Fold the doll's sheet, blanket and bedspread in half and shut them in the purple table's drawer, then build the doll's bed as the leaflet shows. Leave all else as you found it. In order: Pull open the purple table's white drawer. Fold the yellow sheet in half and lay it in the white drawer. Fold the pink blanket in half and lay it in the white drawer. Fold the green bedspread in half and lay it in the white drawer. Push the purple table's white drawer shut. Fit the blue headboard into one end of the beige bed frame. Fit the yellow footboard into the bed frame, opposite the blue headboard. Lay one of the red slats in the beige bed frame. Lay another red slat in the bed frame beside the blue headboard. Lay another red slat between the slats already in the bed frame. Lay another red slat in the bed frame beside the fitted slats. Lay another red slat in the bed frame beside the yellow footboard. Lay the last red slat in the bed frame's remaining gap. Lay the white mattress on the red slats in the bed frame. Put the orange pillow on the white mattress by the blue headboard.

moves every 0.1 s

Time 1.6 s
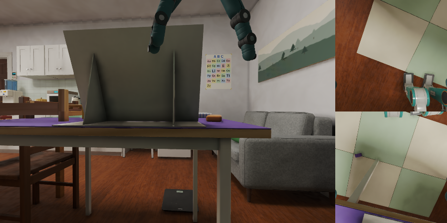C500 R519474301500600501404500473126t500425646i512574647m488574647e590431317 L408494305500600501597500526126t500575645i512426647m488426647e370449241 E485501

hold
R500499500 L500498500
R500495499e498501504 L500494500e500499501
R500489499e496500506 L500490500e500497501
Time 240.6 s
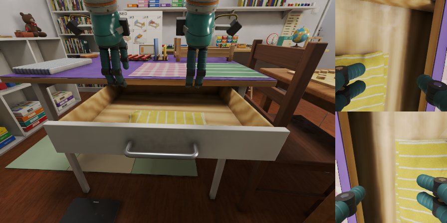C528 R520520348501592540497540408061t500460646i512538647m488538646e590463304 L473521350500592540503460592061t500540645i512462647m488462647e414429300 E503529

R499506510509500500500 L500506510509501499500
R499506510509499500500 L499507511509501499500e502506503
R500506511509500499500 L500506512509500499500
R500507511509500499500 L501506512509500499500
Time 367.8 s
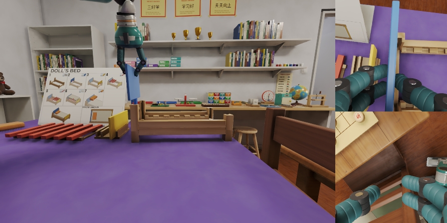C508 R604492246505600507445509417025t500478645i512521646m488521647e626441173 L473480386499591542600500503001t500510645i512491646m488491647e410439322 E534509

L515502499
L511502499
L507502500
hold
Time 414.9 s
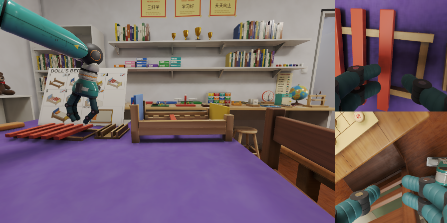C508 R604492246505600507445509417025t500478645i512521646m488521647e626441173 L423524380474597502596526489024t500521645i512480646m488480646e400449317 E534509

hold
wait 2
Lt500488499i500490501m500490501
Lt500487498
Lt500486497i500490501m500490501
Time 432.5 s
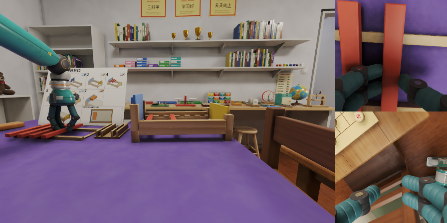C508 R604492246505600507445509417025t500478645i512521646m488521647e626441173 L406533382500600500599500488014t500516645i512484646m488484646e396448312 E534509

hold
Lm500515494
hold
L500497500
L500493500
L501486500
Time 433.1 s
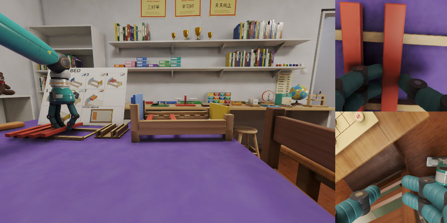C508 R604492246505600507445509417025t500478645i512521646m488521647e626441173 L406531382500600500599500488014t500516645i512484646m488484646e396448312 E534509

L501479500
L503474501
L506472501
L514471501
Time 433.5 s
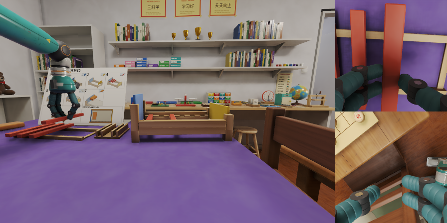C508 R604492246505600507445509417025t500478645i512521646m488521647e626441173 L408520382500600500599500488014t500516645i512484646m488484646e395446310 E534509

L522471501500499500500
L529472501
L534474501499499500500
L538476501499498500500
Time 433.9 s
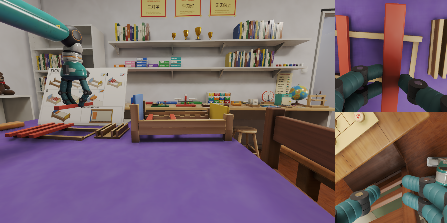C508 R604492246505600507445509417025t500478645i512521646m488521647e626441173 L421508383500600500599500490014t500516645i512484646m488484646e396446311 E534509

L540478502
L539481501500499500500
L538483501500499500500
L537484501500498500500
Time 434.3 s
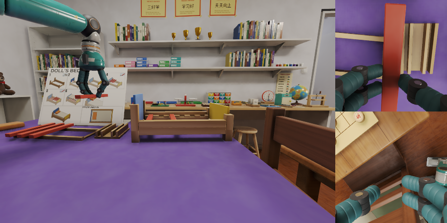C508 R604492246505600507445509417025t500478645i512521646m488521647e626441173 L438500383500600500600500492014t500516645i512484646m488484646e401447317 E534509

L537485502
L537486502
L538487502500499500500
L539488502e522497515
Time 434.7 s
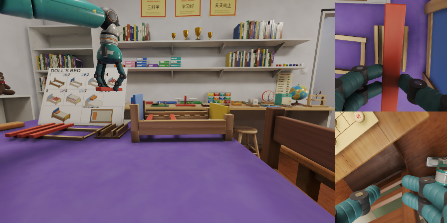C508 R604492246505600507445509417025t500478645i512521646m488521647e626441173 L454494384500600500600500494014t500516645i512484646m488484646e408448324 E534509

L540489502500499500500e525496516
L540490501500498500500e526499516
L540494502
L539496503500498500500
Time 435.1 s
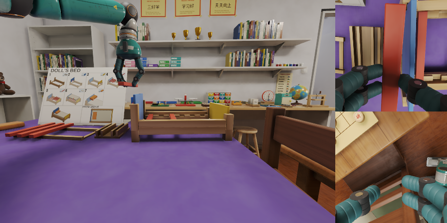C508 R604491246505600507445509417025t500478645i512521646m488521647e626441173 L471490385500600500600500496014t500516645i512484646m488484646e419447331 E534509

L540498503500498499500
L542503503500497499500
L544508504500496500500
L541513505500496500500
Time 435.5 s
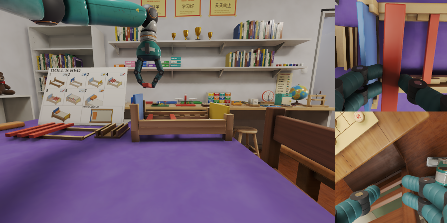C508 R604491246505600507445509417025t500478645i512521646m488521647e626441173 L489492386500600499600500501014t500516645i512484646m488484646e433448337 E534509

L536517505499496500500
L523523503
L512529502
L504534501
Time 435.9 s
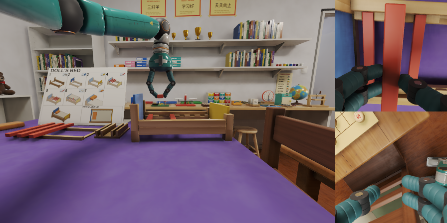C508 R604491246505600507445509417025t500478645i512521646m488521647e626441173 L498502388500600498600500504014t500516645i512484646m488484646e442452340 E534509

L502537500
L501532500
L500524500
L500515500
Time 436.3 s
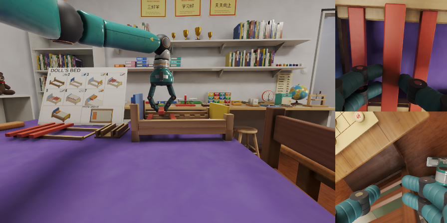C508 R604491246505600507445509417025t500478645i512521646m488521647e626441173 L498515388500600498600500504014t500516645i512484646m488484646e441458340 E534509

L499509500
L500504500
hold
L500500500
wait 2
L499501500501499501500
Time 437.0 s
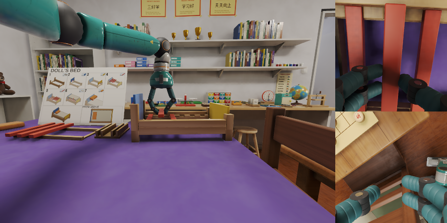C508 R604491246505600507445509417025t500478645i512521646m488521647e626441173 L498517388500600499600500504014t500516645i512484646m488484646e440459341 E534509

L499501500501499502500
L500501500
L501501500500500502500
hold
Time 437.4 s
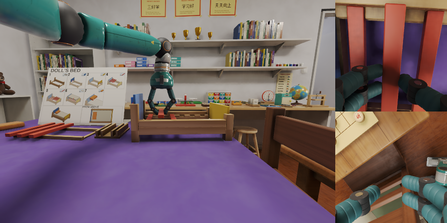C508 R604491246505600507445509417025t500478645i512521646m488521647e626441173 L498517388498600499600502505014t500516645i512484646m488484646e441459341 E534509

L500500500
hold
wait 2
L500501500t500484493
L500502500500500501500
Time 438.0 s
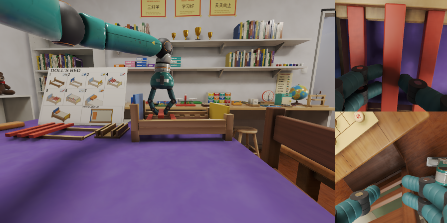C508 R604491246505600507445509417025t500478645i512521646m488521647e626441173 L498517388497600500600503505014t500516645i512484646m488484646e441459341 E534509

L500504500
L501505500
L500506500
L500505500
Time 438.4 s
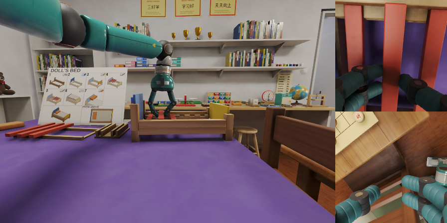C508 R604491246505600507445509417025t500478645i512521646m488521647e626441173 L498520388496600499600504505014t500516645i512484646m488484646e442460341 E534509

L500505500
L500506500
L500506500
L500506500e501498500
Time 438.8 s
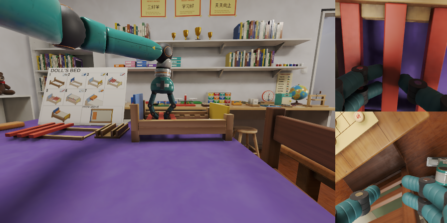C508 R604491246505600507445509417025t500478645i512521646m488521647e626441173 L498522388496600500600504505014t500516645i512485646m488484646e442461341 E534509

L500505500
L500504500
L500505500
hold
L500500500
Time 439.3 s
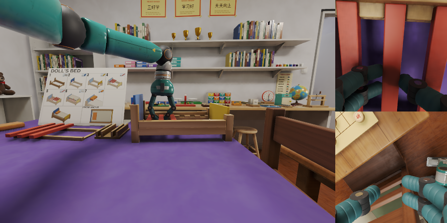C508 R604492246505600507445509417025t500478645i512521646m488521647e626441173 L498524388496600499600504505014t500516645i512484646m488484646e442461341 E534509

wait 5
Lt500491497i500509497m500508497
Lt500499500i500501500m500501500
Lt500501500i500499500m500499500
Lt500502500i500498500m500498500
hold
hold
hold
hold
L500497500
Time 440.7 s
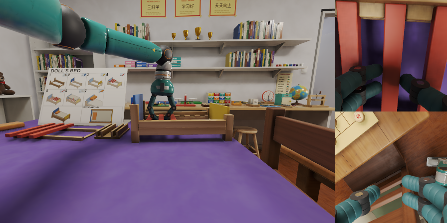C508 R604492246505600507445509417025t500478645i512521646m488521647e626441173 L498524388496600499600504505019t500519645i512482647m488482646e442461341 E534509

L500493500
L500485500
L500478500
L500469500500500499500t500501500i500499500m500499500
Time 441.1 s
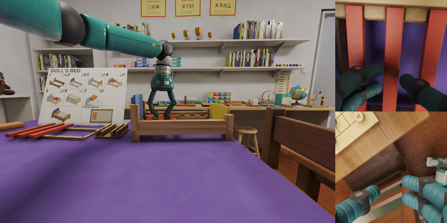C508 R604492246505600507445509417025t500478645i512521646m488521647e626441173 L498518388496600500600504505019t500519645i512482646m488482646e442458341 E534509

L499462500
L497457500500501498500t500502500
L495457499500502497500i500499500
L490464498500502498500
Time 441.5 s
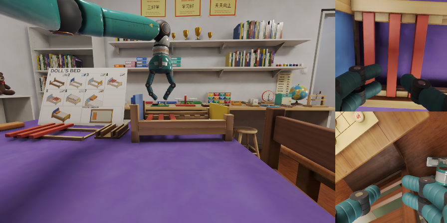C508 R604492246505600507445509417025t500478645i512521646m488521647e626441173 L497500388500600500600500503022t500520645i512481647m488481646e440452339 E534509

L483472497500502499500
L470478496500503500500
L458482495500503500500
L453488496500503500500
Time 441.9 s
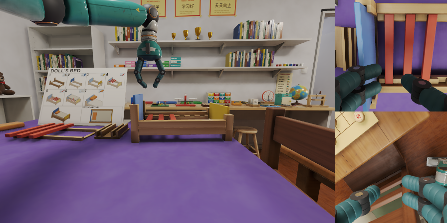C508 R604492246505600507445509417025t500478645i512521646m488521647e626441173 L485490386500600500600500499022t500521645i512481647m488481646e431448336 E534509

L453495497500503500500
L455500498499503501500
L456502498499503501500
L455503499500503500500
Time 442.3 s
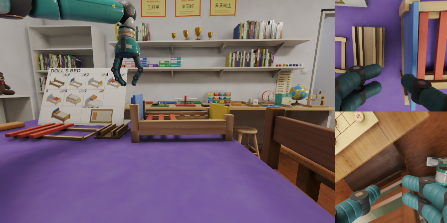C508 R604492246505600507445509417025t500478645i512521646m488521647e626441173 L465489385500600500600500495023t500521645i512481647m488481646e417448330 E534509

L454504499500502500500
L455505499500502500500
L455506500500502500500
L455507500500502500500
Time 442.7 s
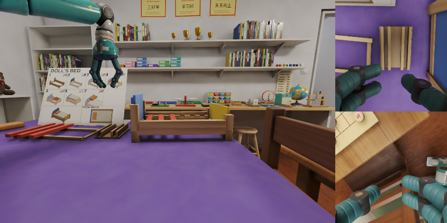C508 R604492246505600507445509417025t500478645i512521646m488521647e626441173 L445491384500600500600500491023t500521645i512481647m488481646e406447322 E534509

L455508500500502500500
L457509499
L458510499500501500500
L460511500500501500500
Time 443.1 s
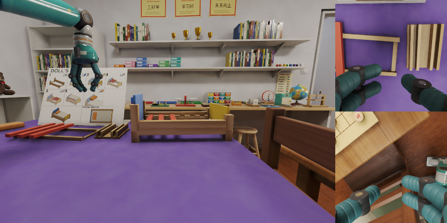C508 R604492246505600507445509417025t500478645i512521646m488521647e626441173 L427495384500600500599500489023t500521645i512481647m488481646e399446315 E534509

L462512500
L462516499
L462520499
L462526499
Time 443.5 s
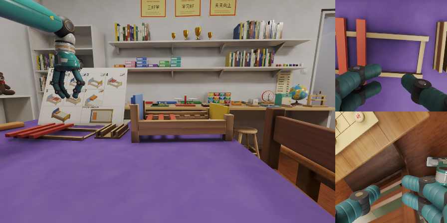C508 R604492246505600507445509417025t500478645i512521646m488521647e626441173 L410502384501600500599499489023t500521645i512481647m488481646e395445310 E534509

L464532499
L469535499
L476537499
L486538499
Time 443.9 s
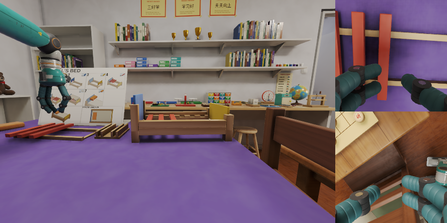C508 R604492246505600507445509417025t500478645i512521646m488521647e626441173 L397517383501600500599499489023t500521645i512481647m488481646e394446309 E534509

L493536500
L497530500
L499524500
L500517500
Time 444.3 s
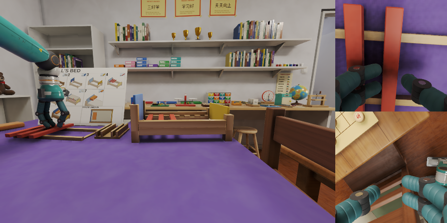C508 R604492246505600507445509417025t500478645i512521646m488521647e626441173 L395530383500600500599500489023t500521645i512481647m488481646e396448312 E534509

L500510500
L500505500
hold
hold
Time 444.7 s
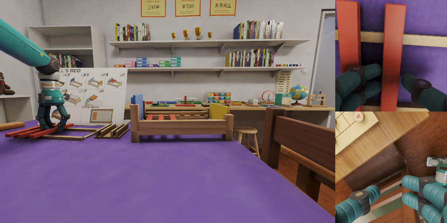C508 R604492246505600507445509417025t500478645i512521646m488521647e626441173 L395533383500600500599500489023t500521645i512481647m488481646e396449313 E534509

hold
Lt500496500i500505500m500504500
hold
Lt500496500i500505500m500504500
Lt500501500i500501500m500501500
Lt500494498i500505498m500504499
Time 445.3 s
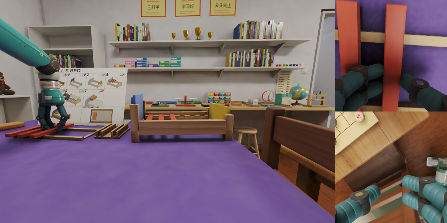C508 R604492246505600507445509417025t500478645i512521646m488521647e626441173 L395533383500600500599500489018t500519646i512484647m488483647e396449313 E534509

Lt500486494i500511495m500510496
Lt500480491i500515494m500514494
Lt500482492
hold
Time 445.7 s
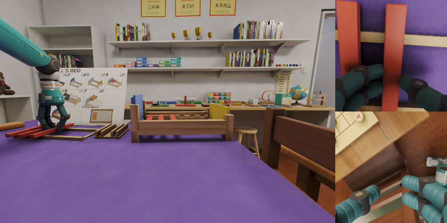C508 R604492246505600507445509417025t500478645i512521646m488521647e626441173 L395533383500600500599500489014t500516644i512485646m488485646e396449313 E534509

hold
L500497500
L500493500
L501488501
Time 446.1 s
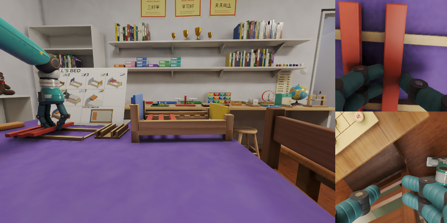C508 R604492246505600507445509417025t500478645i512521646m488521647e626441173 L395532383500600500599500489014t500516645i512485646m488485646e396448312 E534509

L501483501
L501478500
L503474500
L510472500
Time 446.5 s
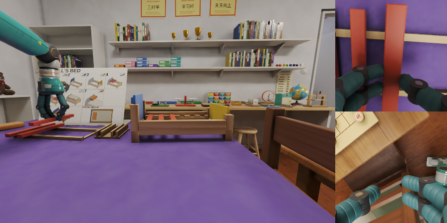C508 R604492246505600507445509417025t500478645i512521646m488521647e626441173 L396521383500600500599500489014t500516645i512485646m488485646e395446310 E534509

L518471501
L525471500
L532472500500499501500
L537474500
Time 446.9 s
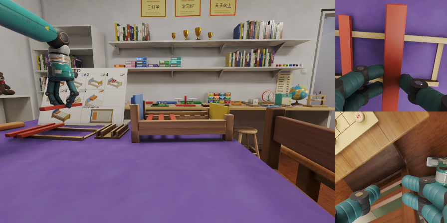C508 R604492246505600507445509417025t500478645i512521646m488521647e626441173 L408509384499600501599501489014t500516645i512485646m488485646e395445309 E534509

L540477500499498500500
L540480500
L539483500
L537485500500499500500
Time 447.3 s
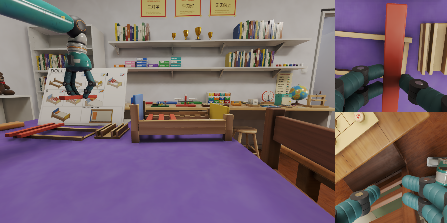C508 R604492246505600507445509417025t500478645i512521646m488521647e626441173 L425500384500600500600500491014t500516645i512485646m488485646e398445313 E534509

L537487501
L537488501500499500500
L538488501
L539489501500499500500
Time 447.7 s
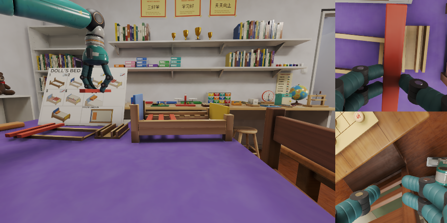C508 R604492246505600507445509417025t500478645i512521646m488521647e626441173 L441495384500600500600501493014t500516645i512485646m488485646e403448319 E534509

L540490501
L540491501500499500500e521502517
L541492501e523501517
L541492501500498499500e525500517
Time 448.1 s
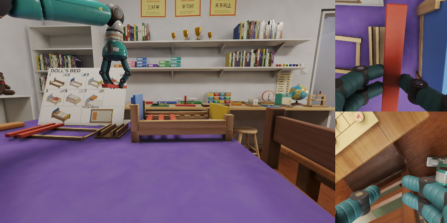C508 R604492246505600507445509417025t500478645i512521646m488521647e626441173 L458491384499600500600501494014t500516645i512485646m488485646e411449327 E534509

L540494502e525503516
L541496502500499500500e528503516
L541498502500499500500
L541499502500498500500
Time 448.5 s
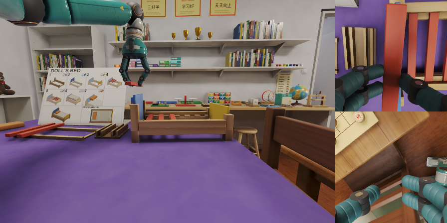C508 R604492246505600507445509417025t500478645i512521646m488521647e626441173 L476489385500600500600500497014t500516645i512485646m488485646e423450333 E534509

L542500502500498500500
L544503503500498500500
L546504504500498500500
L546505504500497500500
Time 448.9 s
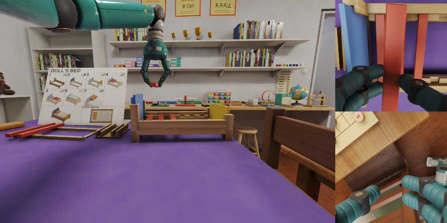C508 R604492246505600507445509417025t500478645i512521646m488521647e626441173 L495490387500600499600500500014t500516645i512485646m488485646e439451339 E534509

L545507504500497500500
L542508503500498499500
L539510503501498499500
L532511503501498500500
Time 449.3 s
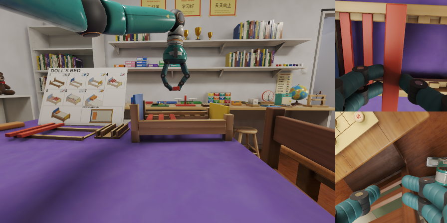C508 R604492246505600507445509417025t500478645i512521646m488521647e626441173 L513494388500600499600500504014t500516645i512485646m488485646e455453341 E534509

L526513502500499500500
L520521502
L516531501
L509535500
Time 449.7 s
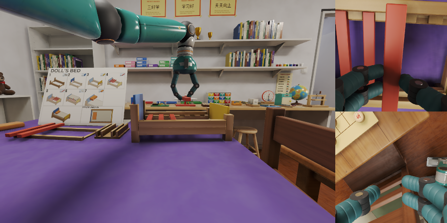C508 R604492246505600507445509417025t500478645i512521646m488521647e626441173 L521505389500600499600500504014t500516645i512485646m488485646e464457341 E534509

L504532500
L501526500
L501520500
L500514500
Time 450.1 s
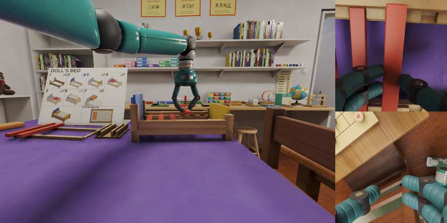C508 R604492246505600507445509417025t500478645i512521646m488521647e626441173 L522515389500600499600500504014t500516645i512485646m488485646e464463342 E534509

L500508500
L500503500
L500501500
hold
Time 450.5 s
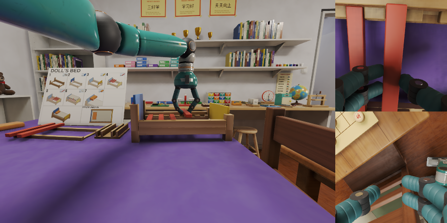C508 R604492246505600507445509417025t500478645i512521646m488521647e626441173 L521517389500600499600500504014t500516645i512485646m488485646e464464342 E534509

hold
hold
L500500500500499500500
hold
L499501500
